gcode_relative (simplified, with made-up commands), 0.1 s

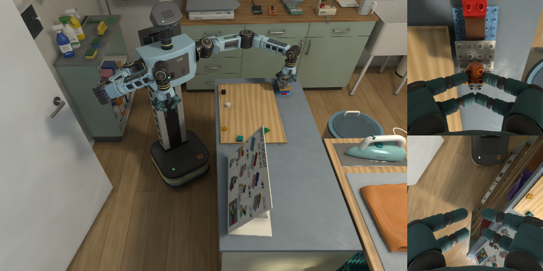R 415 -178 1145, 0 0 -100, 0 100 0, 19, tips 19 -18 109, 19 17 109, -19 17 109, -19 -17 109. L 382 649 944, -1 -2 -100, 52 85 -2, 20, tips 19 18 108, 19 -18 109, -19 -6 108, -19 6 108. Base. Camera 1356 -494 2037, -59 32 -75, 50 86 -3

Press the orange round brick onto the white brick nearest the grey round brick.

T1 G91 G1 X0.0 Y0.0 Z0.0 A0.0 B0.0 C0.0 S19.0
T2 G91 G1 X-0.4 Y-0.6 Z-2.7 A0.0 B0.0 C0.0 S5.2
